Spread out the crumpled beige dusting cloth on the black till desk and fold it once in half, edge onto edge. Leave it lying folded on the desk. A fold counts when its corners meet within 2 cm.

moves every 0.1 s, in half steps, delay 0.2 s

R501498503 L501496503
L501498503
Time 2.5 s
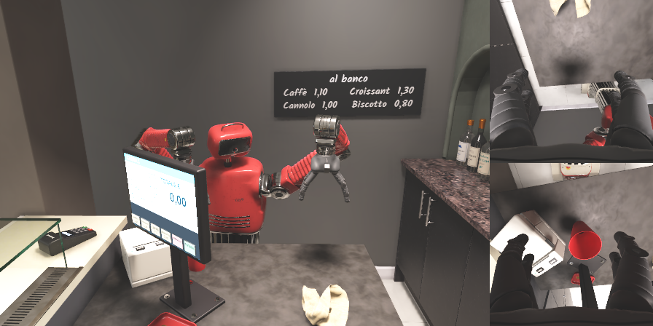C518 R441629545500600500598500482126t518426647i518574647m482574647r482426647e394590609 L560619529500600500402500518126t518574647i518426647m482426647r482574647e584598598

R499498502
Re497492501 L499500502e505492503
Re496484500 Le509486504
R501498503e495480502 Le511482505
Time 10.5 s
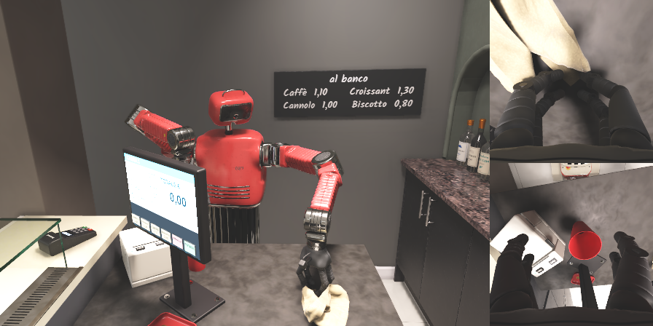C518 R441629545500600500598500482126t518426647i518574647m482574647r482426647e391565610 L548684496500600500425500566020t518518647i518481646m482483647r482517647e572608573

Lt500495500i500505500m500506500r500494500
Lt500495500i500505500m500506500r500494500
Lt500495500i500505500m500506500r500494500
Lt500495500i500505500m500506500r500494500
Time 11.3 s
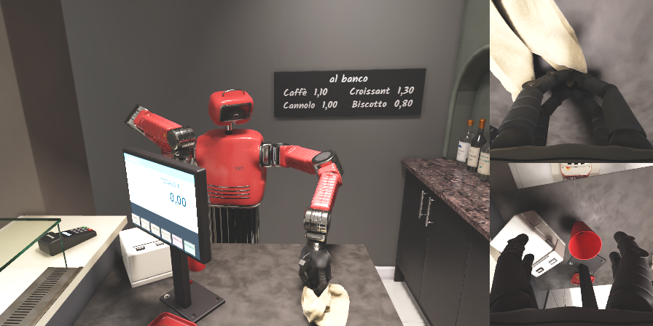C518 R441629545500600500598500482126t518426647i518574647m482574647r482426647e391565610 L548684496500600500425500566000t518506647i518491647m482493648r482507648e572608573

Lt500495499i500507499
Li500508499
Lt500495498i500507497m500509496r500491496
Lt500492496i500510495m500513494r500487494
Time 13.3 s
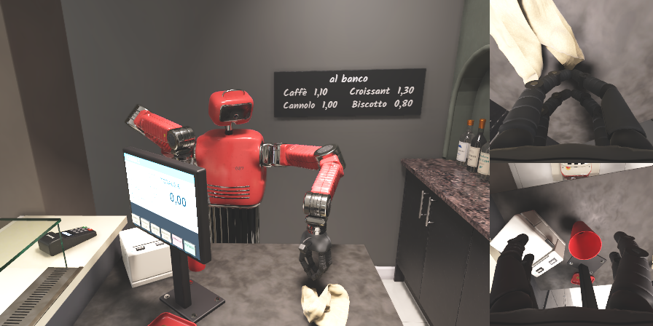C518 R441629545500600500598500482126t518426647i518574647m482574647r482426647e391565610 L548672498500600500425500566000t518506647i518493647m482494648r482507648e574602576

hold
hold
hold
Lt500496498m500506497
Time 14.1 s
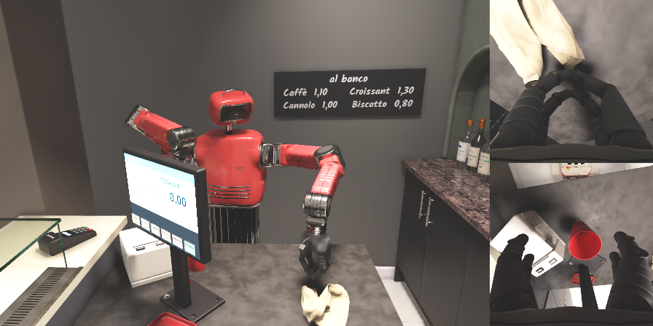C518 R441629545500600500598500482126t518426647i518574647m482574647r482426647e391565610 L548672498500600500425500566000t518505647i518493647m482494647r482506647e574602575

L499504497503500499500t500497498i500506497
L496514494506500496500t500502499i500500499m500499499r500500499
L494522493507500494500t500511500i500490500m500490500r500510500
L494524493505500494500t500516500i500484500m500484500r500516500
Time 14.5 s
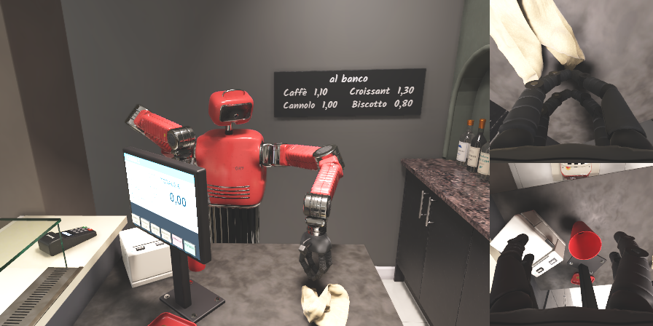C518 R441629545500600500598500482126t518426647i518574647m482574647r482426647e391565610 L548673498501600502425500566000t518506647i518493647m482494647r482506647e573602575

L494526493505500494500
L494526493507500494500i500492500
L496524494t500502500m500497500r500503500
L499518497
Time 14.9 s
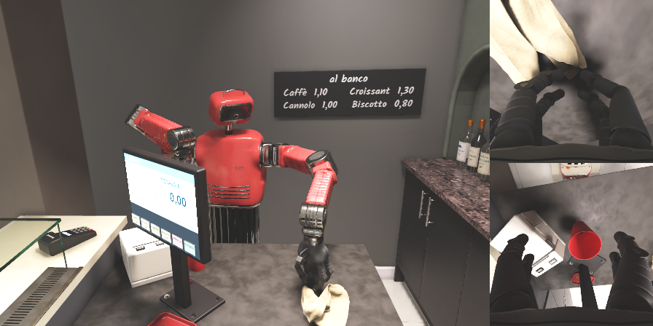C518 R441629545500600500598500482126t518426647i518574647m482574647r482426647e391565610 L547679496505600507425500566026t518521647i518480647m482480647r482520647e566606571

Lt500499500
Li500501500m500501500r500499500
hold
hold
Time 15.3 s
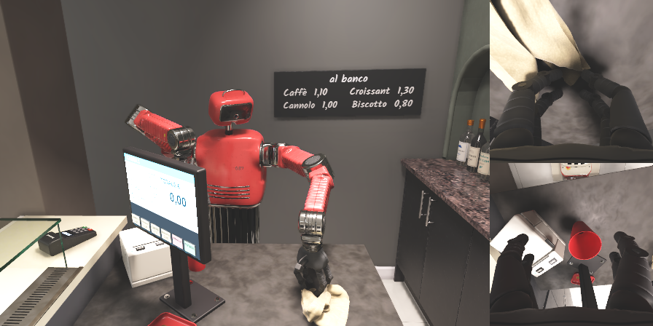C518 R441629545500600500598500482126t518426647i518574647m482574647r482426647e391565610 L546682495506599508425499566028t518522647i518478647m482478647r482522647e562610569

hold
hold
L499498502
L501502503
L501504503501500498500
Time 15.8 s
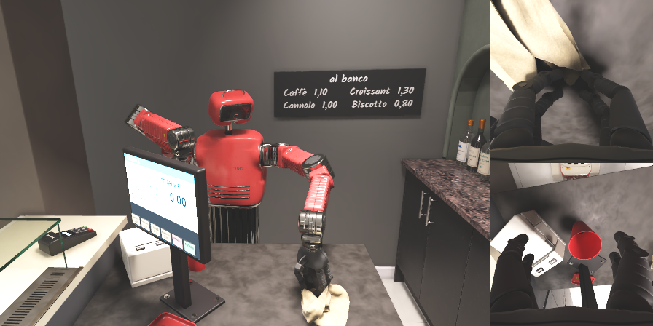C518 R441629545500600500598500482126t518426647i518574647m482574647r482426647e391565610 L546682495506599508425499566026t518521647i518479647m482479647r482521647e562610569

L501504503
L499504502
L501504503
L501506503
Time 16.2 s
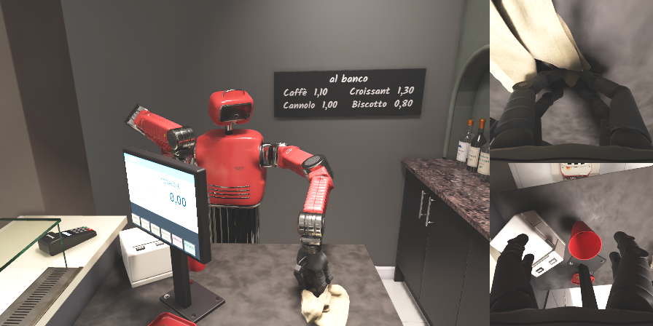C518 R441629545500600500598500482126t518426647i518574647m482574647r482426647e391565610 L546683495507599508425500566026t518521647i518479647m482479647r482521647e561610569

L501506503
Li500499500
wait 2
Lt500497500i500502501m500504500r500496500
Lt500495500i500503501m500506500r500495500
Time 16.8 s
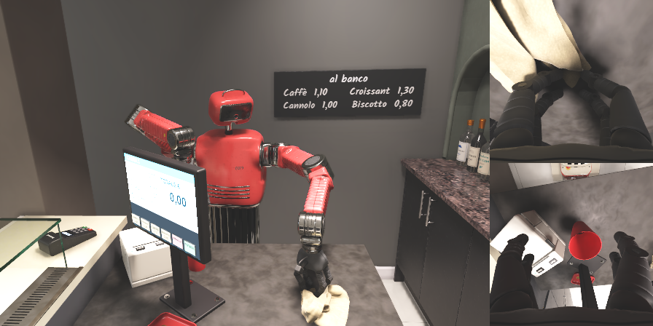C518 R441629545500600500598500482126t518426647i518574647m482574647r482426647e391565609 L546684495507599508425500566026t518521646i518479646m482479647r482521647e562611569

Li500504501r500494500
L501506503t500496501i500504501m500506500r500494500
Lt500496501i500504501m500506500r500494500
Lt500495500i500504500m500506500r500494500
L501506503t500494500i500505500m500506500r500494500
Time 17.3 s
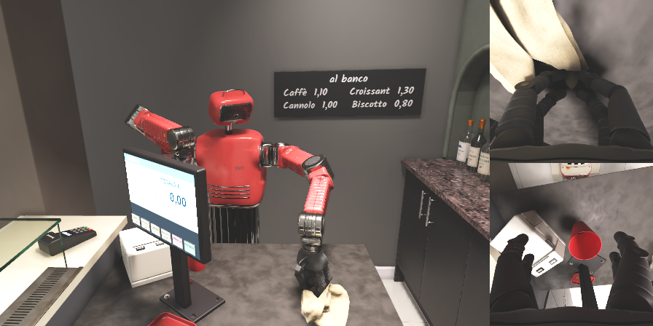C518 R441629545500600500598500482126t518426647i518574647m482574647r482426647e391565609 L546684495507599508425500566017t518516646i518483646m482485647r482515647e562611569

Lt500494500i500505500m500506500r500494500
Lt500495500m500506499r500494499
Lt500495500i500504500m500506499r500494499
Lt500495500i500504500m500506499r500494499
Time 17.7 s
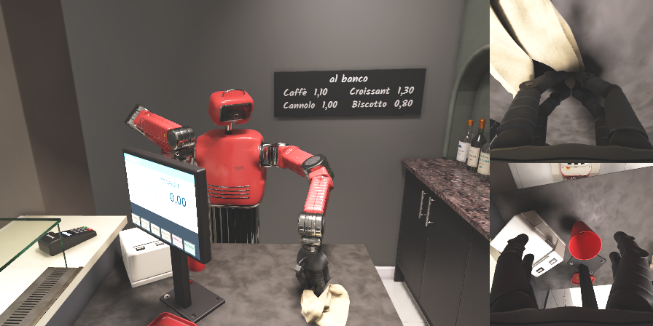C518 R441629545500600500598500482126t518426647i518574647m482574647r482426647e391565609 L546684495507599508425500566006t518510647i518488646m482491647r482509647e562611569

Lt500495500i500504500m500506499r500494499
Lt500499500i500501500m500503499r500497499
Lt500494497i500508497m500510496r500490496
Lt500491496i500513495m500515493r500485493
Lt500489495i500515494m500517492r500483492
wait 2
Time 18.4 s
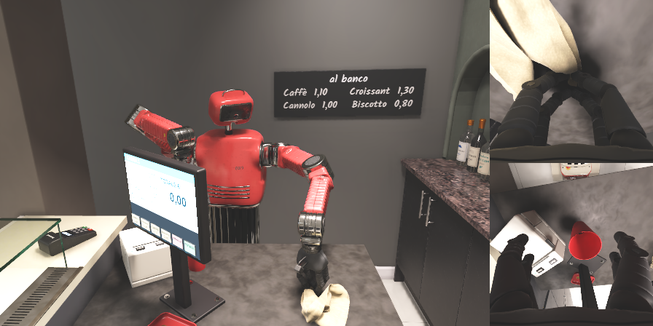C518 R441629545500600500598500482126t518426647i518574647m482574647r482426647e391565610 L546684495507599508425500566000t518505647i518490647m482495648r482506648e562611569

hold
R504498502499504497500t500503500i500497500m500497500r500503500 L501496503
R508498502500510496500t500507500i500493500m500493500r500507500 L503484503
R514500502500520491500t500510500i500491500m500491500r500509500 L500460504500500500500
R522500506500528487500t500510500i500490500m500490500r500510500 L499436506500502500500
R527502508499536482500t500509500i500490500m500490500r500510500 L496416514499506502500
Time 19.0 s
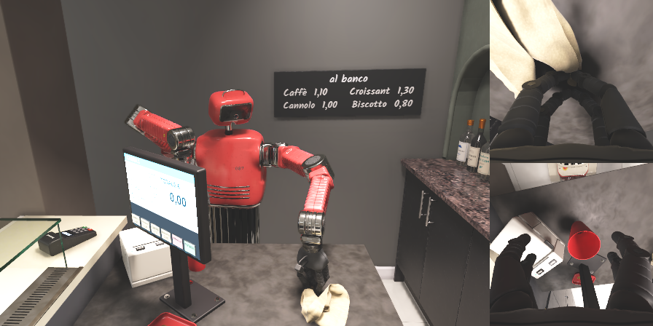C518 R443629545503600500597497477121t518431647i518568647m482568647r482432647e391565610 L547682495507599508425500566000t518506647i518490647m482495648r482506648e562610569

R532504508499544478500t500507500i500489500m500489500r500511500 L494404522499510502500
R536506508504548473500t500505500i500489500m500489500r500511500e471514502 L492394532499516502500
R538506509506550472500t500505500i500489500m500489500r500511500 L491388538501520503500
R537506506509552471500t500506500i500489500m500489500r500511500 L490386541501522503500
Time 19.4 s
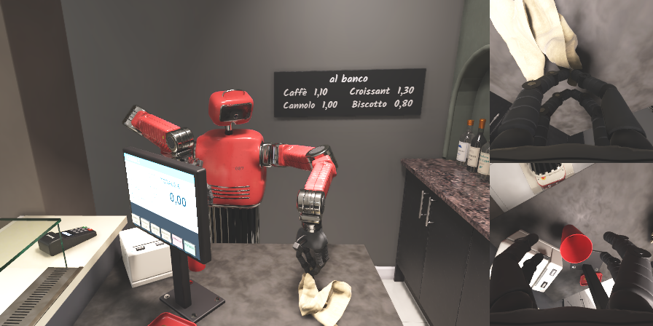C518 R449630546516599497585484450097t518443647i518555647m482555647r482444647e388566610 L546664499506600507429499570000t518506647i518490647m482495648r482506648e566602572

R539506507510552469500t500507500i500489500m500489500r500511500e470522499 L489386543501524503500e521442530
R540506510512550470500t500508500i500489500m500489500r500511500e470524497 L490388546500524504500
R538506509515550472500t500509500i500489500m500489500r500511500 L486392549500524504500
R537506506518546471500t500509500i500488500m500488500r500512500e475524497 L486400553498528504500
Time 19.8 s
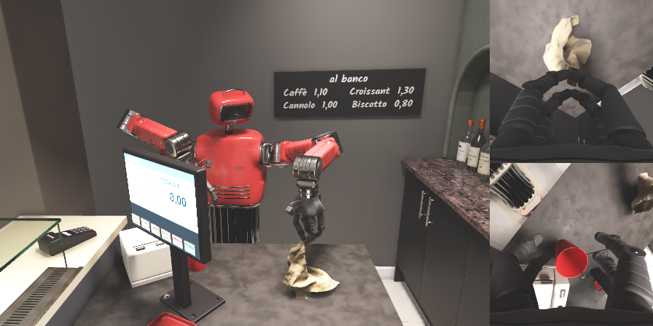C518 R458632547535593494556473422076t518450647i518542647m482542647r482458647e382569610 L543641507505600506442498581000t518506647i518490647m482495648r482506648e572589578

R537504506518542471500t500509500i500488500m500488500r500512500e474528495 L486410558498532504500
R532506506519540473500t500509500i500494500m500494500r500505500 L482418562500534504500
R532506506519538473500t500509500i500495500m500495500r500505500e482524496 L482424567500536504500
R532506506521536474500t500510500e479532493 L483430569498538504500
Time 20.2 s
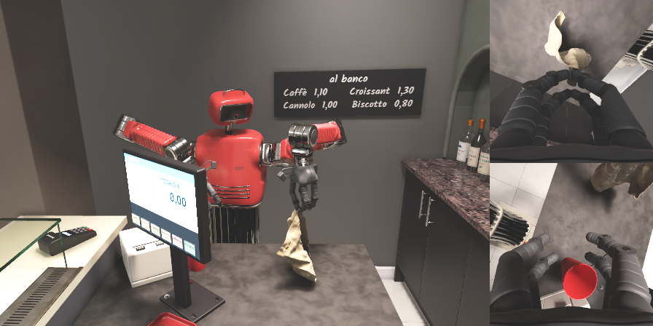C518 R466633548552585491521477405051t518462647i518529647m482529647r482471647e377574610 L540620518503600503461498592000t518506647i518490647m482495648r482506648e577580585

R532504508521534474500t500506500e483526494 L482432571498538504500
R526502505520528476500t500502499i500498499m500498499r500502499e488516497 L483440565498534504500e516466536
R522502506517522482500t500503500i500500499m500500499r500500499e489520495 L488452554499528502500e510468535
R515502505512514488500t500502500e489522495 L491468538499518502500
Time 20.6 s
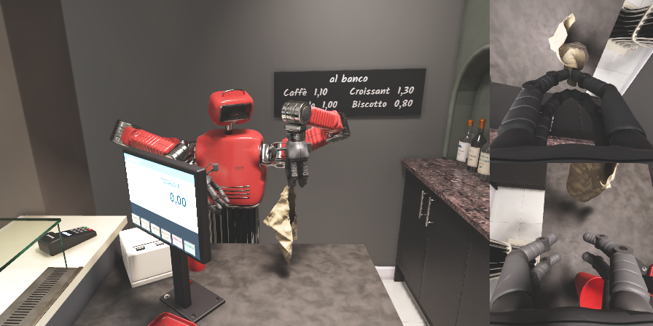C518 R473635548564576488493491401038t518472647i518526647m482526647r482474647e374579609 L536606533501600501488499599000t518505647i518490647m482495648r482506648e582575592

R510502502506510492500t500502500i500501500m500501500r500499500e491518496 L492480523500512500500
R504498502503504495500 L498490510
hold
R499496502500500500500
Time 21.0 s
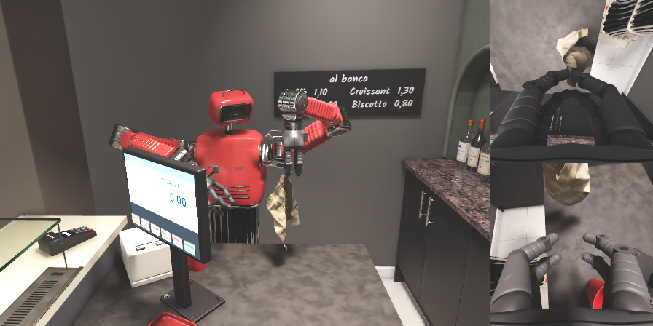C518 R476635549569571487482500402036t518474647i518526646m482526646r482474646e372582608 L534600539501600500500500600000t518505647i518490647m482495648r482506648e584570598

hold
R502498501
L499496502
R501496503
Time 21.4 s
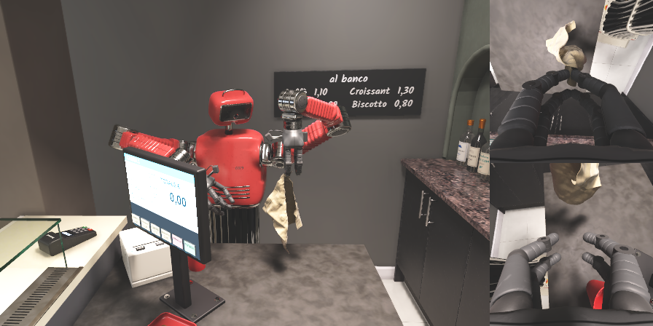C518 R476635549570571487482500402036t518474647i518526646m482526646r482474646e372583607 L534600539501600500500500600000t518505647i518490647m482495648r482506648e584570598

L499496502
L499498502
R501496503
hold
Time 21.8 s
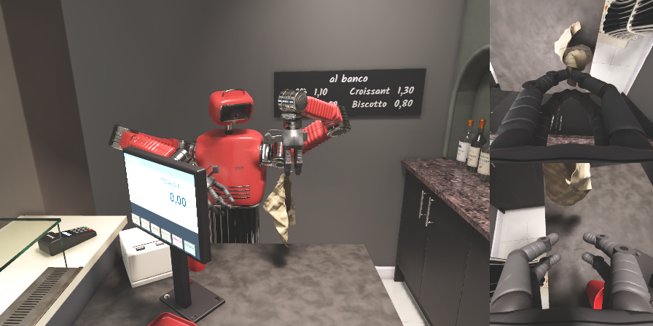C518 R476635549570571487482500402036t518474647i518526646m482526646r482474646e372583607 L534600539501600500500500600000t518505647i518490647m482495648r482506648e584570598

hold
hold
hold
hold
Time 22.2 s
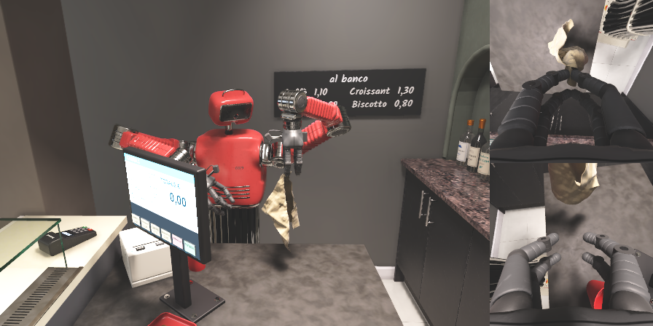C518 R476635549570571487482500402036t518474647i518526646m482526646r482474646e372583607 L534600539501600500500500600000t518505647i518490647m482495648r482506648e584570597

hold
hold
hold
hold
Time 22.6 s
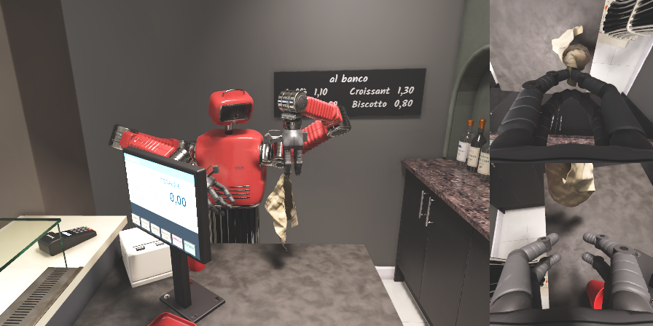C518 R476635549570571487482500402036t518474647i518526646m482526646r482474646e372583607 L534600539501600500500500600000t518505647i518490647m482495648r482506648e584570597

hold
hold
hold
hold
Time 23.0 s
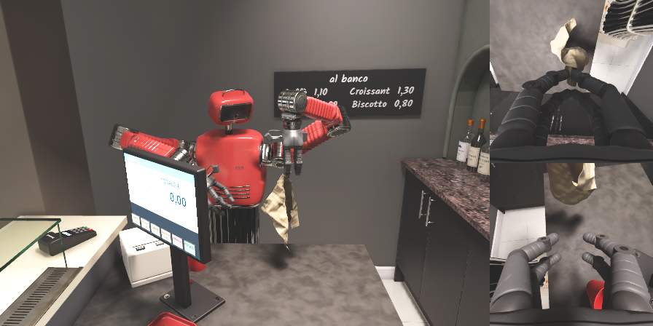C518 R476635549570571487482500402036t518474647i518526646m482526646r482474646e372583607 L534600539501600500500500600000t518505647i518490647m482495648r482506648e584570597

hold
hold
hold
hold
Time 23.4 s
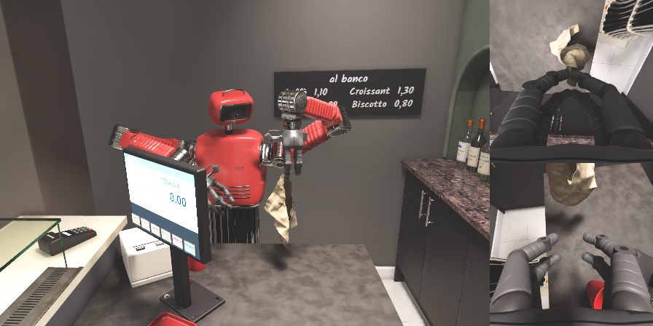C518 R476635549570571487482500402036t518474647i518526646m482526646r482474646e372583607 L534600539501600500500500600000t518505647i518490647m482495648r482506648e584570597

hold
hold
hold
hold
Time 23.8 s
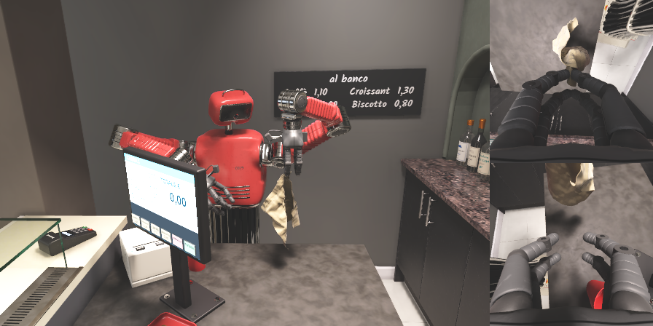C518 R476635549570571487482500402036t518474647i518526646m482526646r482474646e372583607 L534600539501600500500500600000t518505647i518490647m482495648r482506648e584570597

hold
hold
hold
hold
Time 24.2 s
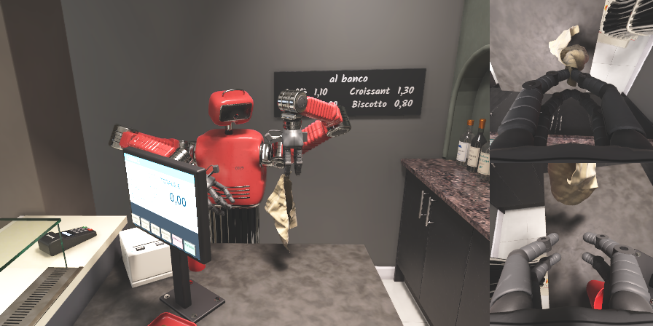C518 R476635549570571487482500402036t518474647i518526646m482526646r482474646e372583607 L534600539501600500500500600000t518505647i518490647m482495648r482506648e584570597

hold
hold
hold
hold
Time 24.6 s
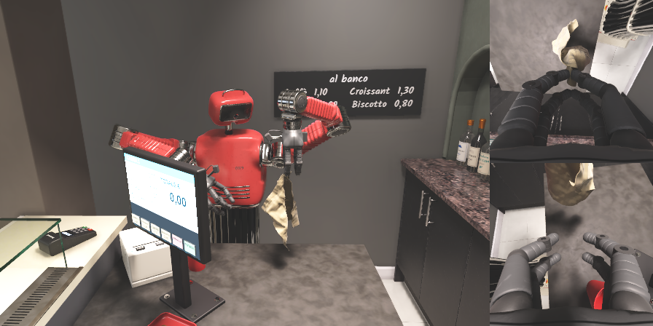C518 R476635549570571487482500402036t518474647i518526646m482526646r482474646e372583607 L534600539501600500500500600000t518505647i518490647m482495648r482506648e584570597

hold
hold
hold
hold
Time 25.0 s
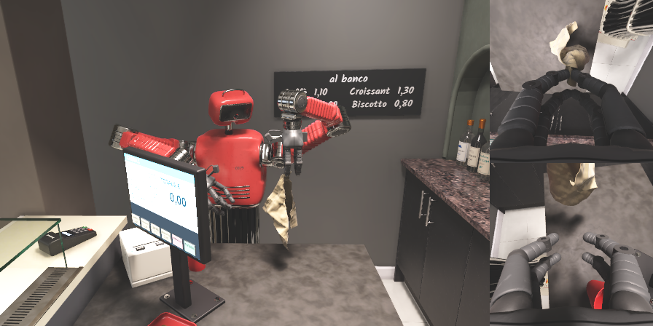C518 R476635549570571487482500402036t518474647i518526646m482526646r482474646e372583607 L534600539501600500500500600000t518505647i518490647m482495648r482506648e584570597

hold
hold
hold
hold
